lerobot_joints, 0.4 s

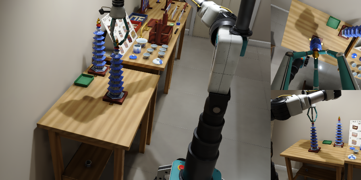R joints 112 45 -97 109 106 -92 163, 556 -183 355, 0 1 -100, -17 -99 -1, 19, tips 0 -17 198, 14 8 199, -13 8 199. Torso joints 359. Base. Camera 152 1132 979, 18 -81 -55, -97 -25 6
{"j1.pos": 111.8, "j2.pos": 45.4, "j3.pos": -96.6, "j4.pos": 109.4, "j5.pos": 105.5, "j6.pos": -92.5, "j7.pos": 163.3, "grip.pos": 11, "thumb_x.pos": 0.0, "thumb_y.pos": -16.6, "thumb_z.pos": 198.2, "index_x.pos": 14.3, "index_y.pos": 7.8, "index_z.pos": 198.9, "middle_x.pos": -13.2, "middle_y.pos": 8.4, "middle_z.pos": 198.7, "t1.pos": 359.4, "forward.pos": 0.0, "left.pos": 0.0, "turn_left.pos": 0.0}

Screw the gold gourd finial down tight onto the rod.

{"j1.pos": 111.8, "j2.pos": 45.4, "j3.pos": -96.6, "j4.pos": 109.3, "j5.pos": 105.6, "j6.pos": -92.5, "j7.pos": 163.5, "grip.pos": 15, "thumb_x.pos": 0.0, "thumb_y.pos": -19.0, "thumb_z.pos": 198.5, "index_x.pos": 16.8, "index_y.pos": 9.2, "index_z.pos": 199.1, "middle_x.pos": -15.9, "middle_y.pos": 9.9, "middle_z.pos": 198.9, "t1.pos": 359.4, "forward.pos": -0.1, "left.pos": 0.0, "turn_left.pos": 0.0}
